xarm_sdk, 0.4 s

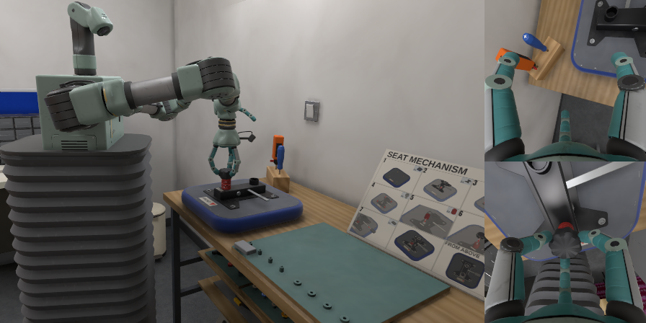R 463 27 158, 0 0 -100, -43 -90 0, 46, tips 0 -32 146, 27 16 146, -27 15 146. L 535 306 266, 50 -31 -81, -50 -86 1, 142, tips 0 82 147, 71 -41 147, -71 -41 147. Base. Camera 338 -1137 479, 15 96 -24, 99 -15 3
right.set_servo_cartesian([463.3, 27.2, 157.6, -179.9, 0.1, -25.5])
right.set_gripper_position(277)
right.move_thumb(0.0, -31.7, 146.5)
right.move_index(26.7, 15.7, 146.2)
right.move_middle(-26.6, 15.1, 146.4)
left.set_servo_cartesian([535.5, 306.4, 265.7, 179.0, -36.0, -29.8])
left.set_gripper_position(850)
left.move_thumb(0.0, 82.0, 146.6)
left.move_index(71.1, -41.0, 146.5)
left.move_middle(-71.1, -41.0, 146.5)
base.move(0.0, 0.0, 0.0)

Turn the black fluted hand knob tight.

right.set_servo_cartesian([463.7, 26.8, 158.1, -180.0, 0.0, -84.5])
right.set_gripper_position(188)
right.move_thumb(0.0, -20.1, 142.7)
right.move_index(14.1, 8.0, 141.1)
right.move_middle(-14.2, 8.0, 141.8)
left.set_servo_cartesian([535.3, 306.1, 265.9, 179.1, -35.9, -29.8])
base.move(0.1, -0.1, 0.0)
